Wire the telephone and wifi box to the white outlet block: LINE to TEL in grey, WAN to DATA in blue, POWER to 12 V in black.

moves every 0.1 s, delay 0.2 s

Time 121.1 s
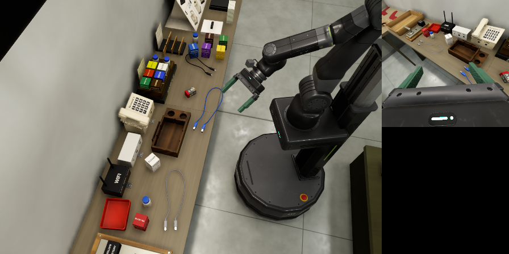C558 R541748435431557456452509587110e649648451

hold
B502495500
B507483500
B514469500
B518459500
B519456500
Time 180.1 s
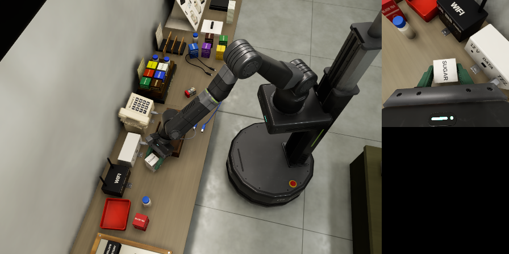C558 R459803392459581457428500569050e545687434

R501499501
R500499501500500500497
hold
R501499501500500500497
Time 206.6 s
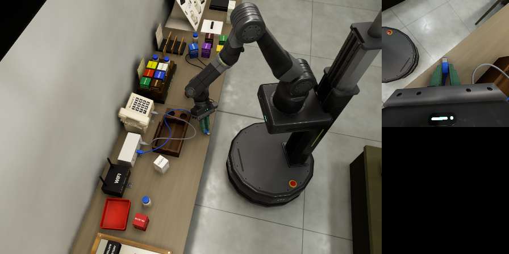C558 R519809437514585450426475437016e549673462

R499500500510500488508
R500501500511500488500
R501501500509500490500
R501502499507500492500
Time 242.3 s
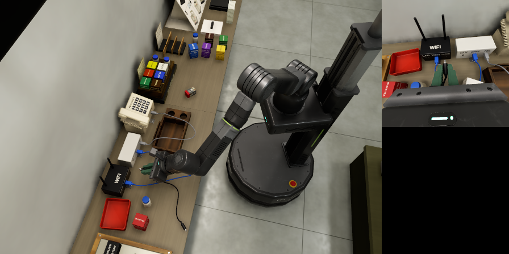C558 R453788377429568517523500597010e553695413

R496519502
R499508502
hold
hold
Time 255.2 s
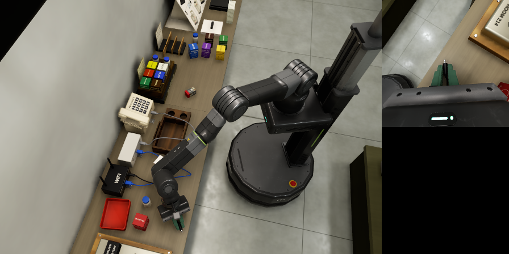C558 R491809327520588457409500458011e537720413

R501503502
hold
R501502502
R501502501
hold
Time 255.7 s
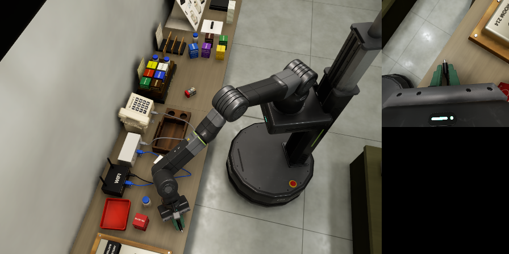C558 R491810327520588457409501458015e537720413

hold
hold
R500499501500500500485
hold
R501498501
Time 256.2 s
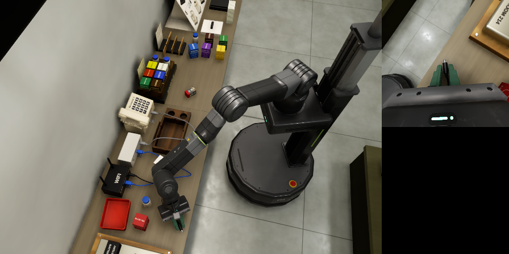C558 R491810327520588457409501458015e537720413

hold
hold
hold
hold
hold
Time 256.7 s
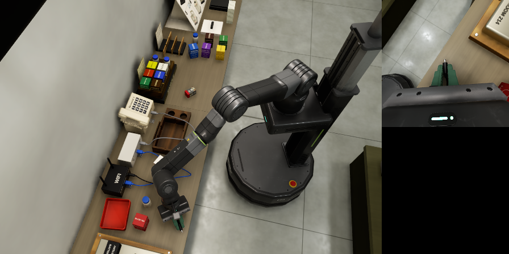C558 R491810327520588457409501458010e537720413

R502489501499501501500
R502478502497503501500
R501469500495507500500
R499468499493511498500
R498471498492514497500
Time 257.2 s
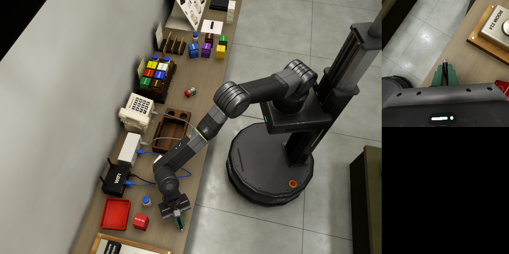C558 R491802327517586453407499463010e539713415

R498477498491515497500
R498481499491516496500
R498482501492516496500
R496483504493516497500
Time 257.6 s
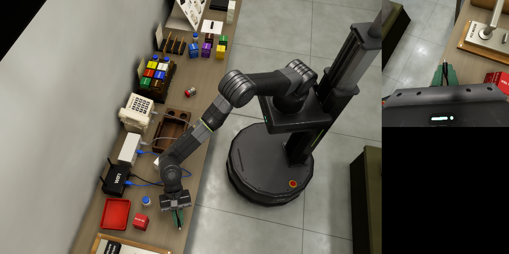C558 R490792326509579439401500485010e542703418

R494485506493517497500
R493489509494517496500
R492491511494517496500
R490492512495517497500
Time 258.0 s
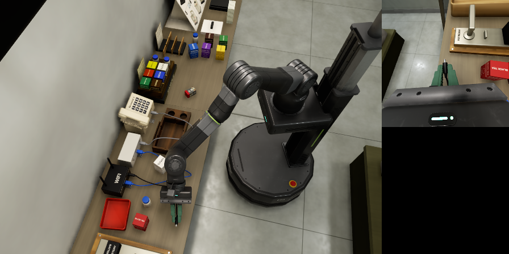C558 R487786328497572431401506510010e546695421

R490494513496517497500
R491495514496518496500
R491496514496518496500
R490496514497518497500
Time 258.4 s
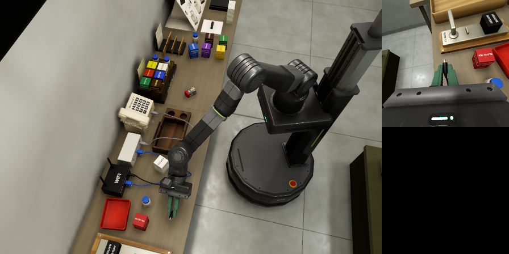C558 R483784334482567428407513535010e549690423

R489496515498518497500
R488497518499518498500
R487498521501518499500
R486498525504518502500
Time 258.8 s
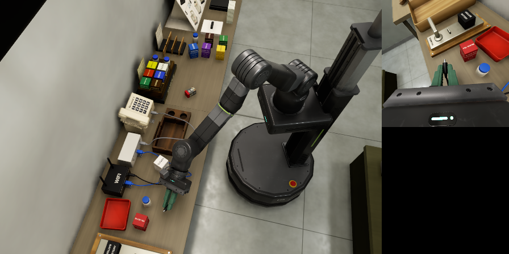C558 R477783340466566433421519558010e552686424

R485498529506517504500
R484498531507516505500
R484498532507516506500
R485500533507517505500
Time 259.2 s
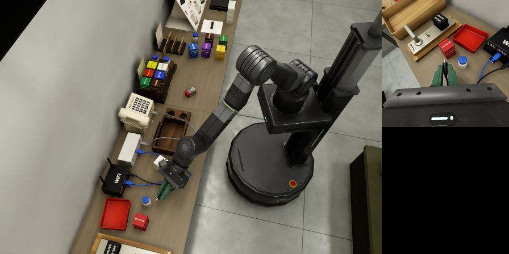C558 R471782352448569449438511578010e555683425

R486501533508517505500
R488502533508516505500
R489502532507517504500
R490502529504518502500
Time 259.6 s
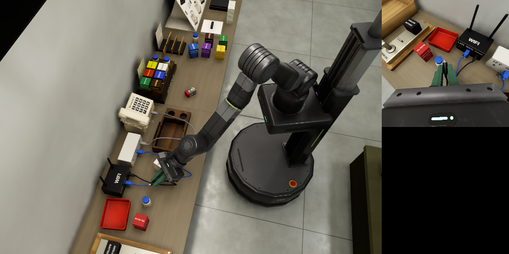C558 R464783366433569472459497591010e556682425

R492503524501518501500
R494504520499518500500
R496505518498518499500
R497504514497519499500
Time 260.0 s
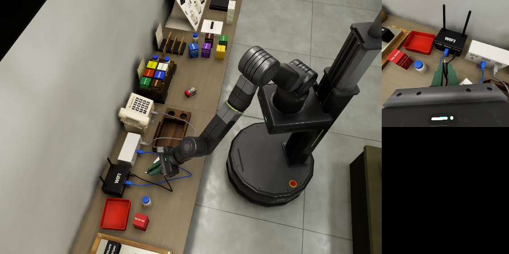C558 R460784377427568493485494599010e556684422

R496503511497518500500
R494506510498517500500
R491510511499515501500
R491512509499510501500
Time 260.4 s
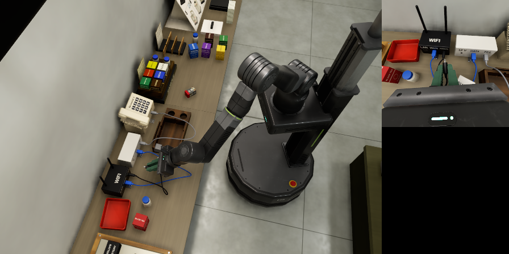C558 R458787382428569510512498599010e555688418

R492513506499506501500
R496508504
R499502502
hold
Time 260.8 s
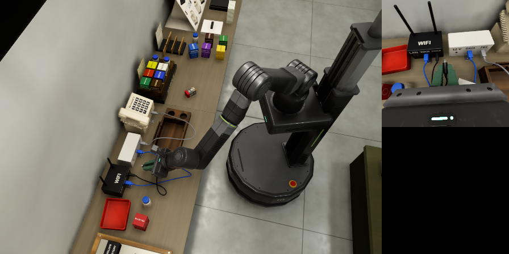C558 R454792384429568517523500597010e552693416

hold
R499500503499500497500
R497501505499500493500
R494502508498500490500
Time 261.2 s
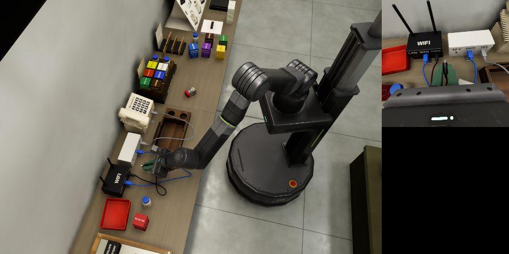C558 R454792385430569516522500597010e551693416

R493504509497500488500
R492504511496500486500
R493504510496500485500
R494508508497500488500
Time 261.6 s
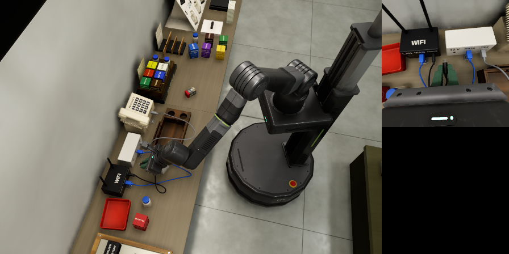C558 R451794388441580514522500597010e550694417

R495514506498500492500
R497517506
R499516506500500499500
R501512511
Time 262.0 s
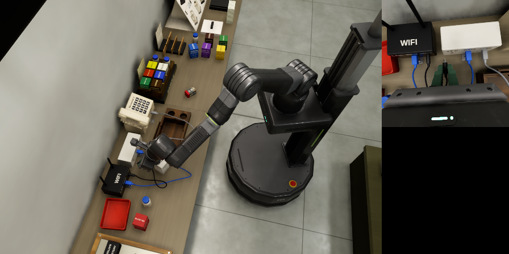C558 R448800391454588510522500597010e544699419

R501507515
R497502513
R493500508
hold
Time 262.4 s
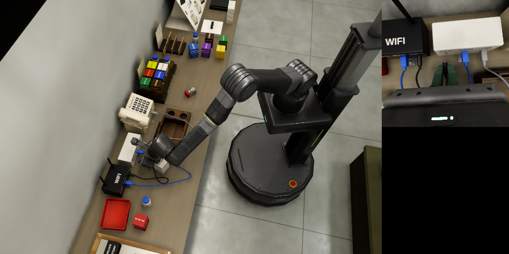C558 R447804396455588511522500597010e543700421

R499499501
hold
hold
hold
R498498502
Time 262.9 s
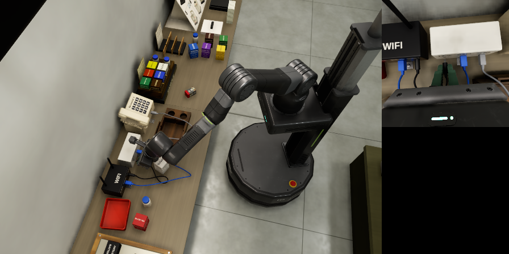C558 R446804396455588511522500597010e542701421

R496498502
R495499503
R495499503
R495499503
R493499502
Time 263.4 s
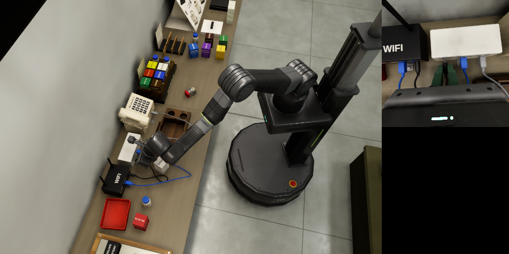C558 R444804397455589511522500597010e541702421

hold
hold
hold
R493499502499500503500
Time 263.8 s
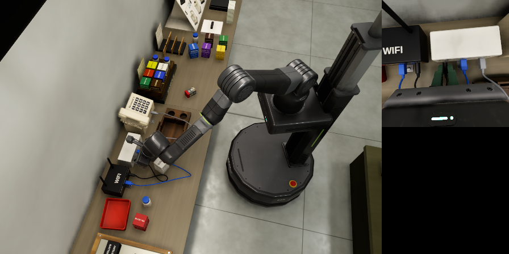C558 R443804397456589511523499597010e540703421

R491499503
R490499503500500503500
R488499504
hold
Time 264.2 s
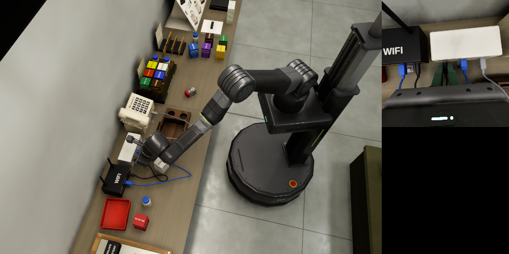C558 R443804397455589511523500597010e540703421

R490499503500499503500
hold
hold
R494499502
R497499502500500502500
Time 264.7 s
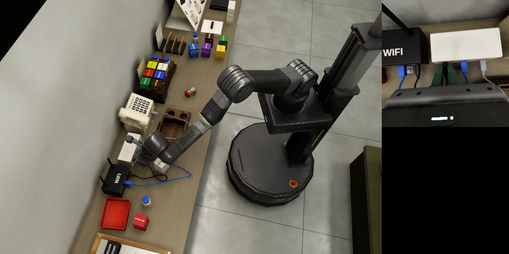C558 R442804397455589511523500597010e540703421

R499499501500500501500
R501499501
R501499501
hold
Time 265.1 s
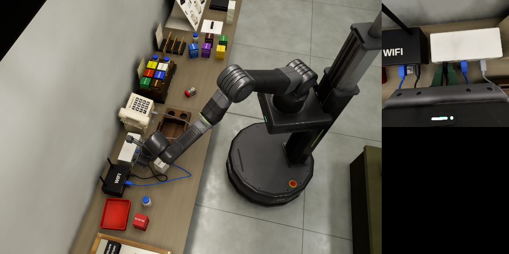C558 R442804397454588511523500597010e540702422

hold
R501499502500500500510
hold
hold
hold
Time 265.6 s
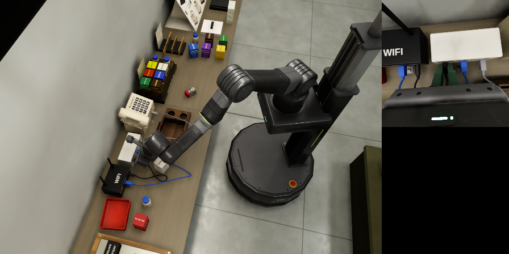C558 R442804397454588511522500597011e540702422

hold
R501499500
hold
hold
hold
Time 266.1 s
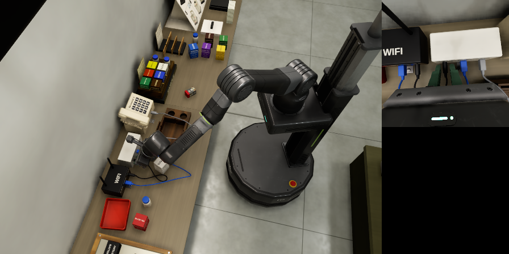C558 R443804397454588511522500597020e540702421

R504490501
R508481500
R512470498
R516464497500500500539
R520459496
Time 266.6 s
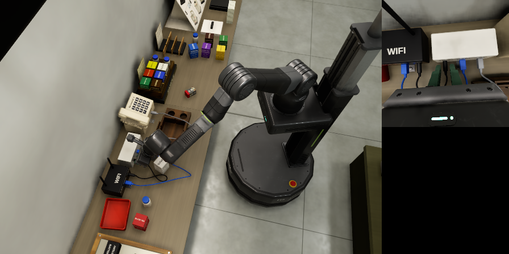C558 R445799397454588511522500597020e544697422

R524458496
R527459495
R529461494
R528464495
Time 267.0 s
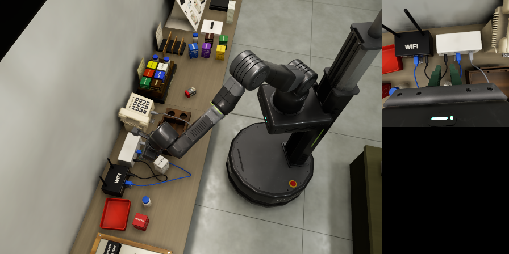C558 R454781395454588511522500597031e554684425

R524469496
R518477497
R513484498
R507491500
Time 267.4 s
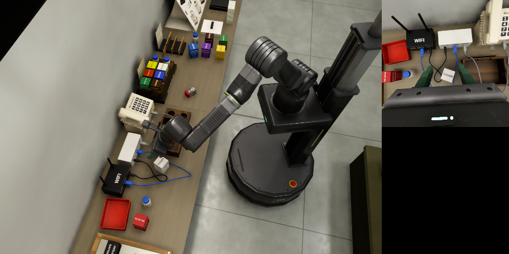C558 R465767392454588511522500597059e564675427

hold
hold
hold
hold
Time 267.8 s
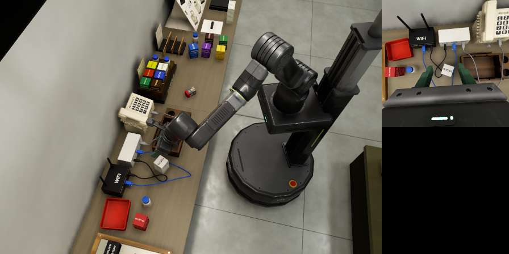C558 R467764391454588511522500597059e565673428

hold
hold
hold
hold
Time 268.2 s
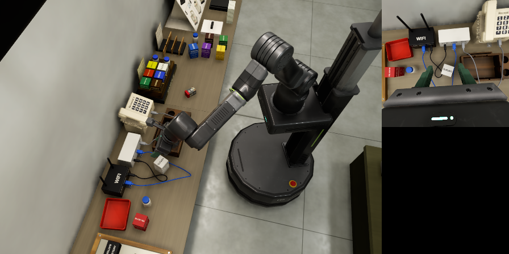C558 R467764392454588511522500597059e565673428

hold
hold
hold
hold
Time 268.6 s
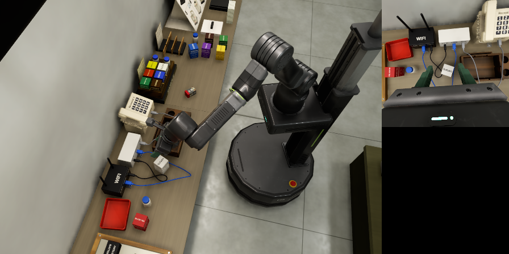C558 R467764392454588511522500597059e565673428

done
